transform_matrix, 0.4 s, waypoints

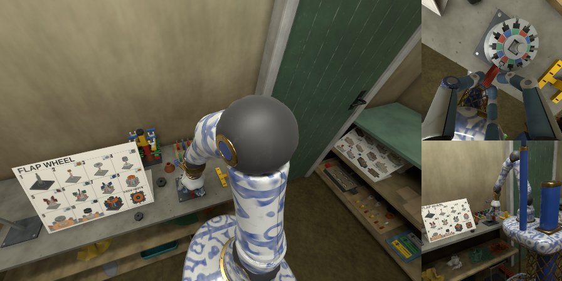R 363 102 103, 12 9 -99, 6 -99 -8, 23, tips 0 -23 146, 15 10 145, -15 11 145. Base. Camera 17 127 748, 67 -21 -72, -30 -96 0
matrix: 0.991 0.062 0.120 0.363 0.051 -0.995 0.089 0.102 0.125 -0.082 -0.989 0.103; gripper: 0.023; thumb: 0.000 -0.023 0.146; index: 0.015 0.010 0.145; middle: -0.015 0.011 0.145
base: 0.000 0.000 0.000

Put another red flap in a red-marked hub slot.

matrix: 0.990 0.068 0.121 0.368 0.058 -0.994 0.088 0.094 0.127 -0.080 -0.989 0.137; gripper: 0.019; thumb: 0.000 -0.020 0.146; index: 0.015 0.009 0.145; middle: -0.016 0.009 0.145
